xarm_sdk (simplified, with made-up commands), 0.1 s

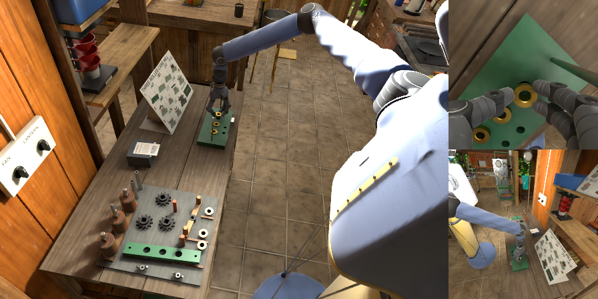R 746 -659 72, -3 1 -100, -69 -72 1, 25, tips 0 -24 176, 15 22 177, -15 24 178. Base. Camera 396 560 1116, 16 -67 -73, -95 -31 7
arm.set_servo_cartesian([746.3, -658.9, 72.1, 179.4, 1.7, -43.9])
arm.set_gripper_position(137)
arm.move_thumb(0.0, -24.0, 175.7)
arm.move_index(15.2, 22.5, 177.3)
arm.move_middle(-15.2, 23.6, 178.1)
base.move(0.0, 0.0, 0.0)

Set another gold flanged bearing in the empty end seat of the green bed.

arm.set_servo_cartesian([745.5, -658.6, 69.1, 178.8, 2.0, -43.9])
arm.set_gripper_position(53)
arm.move_thumb(0.0, -4.4, 168.0)
arm.move_index(15.2, 7.5, 172.3)
arm.move_middle(-15.2, 5.6, 171.1)
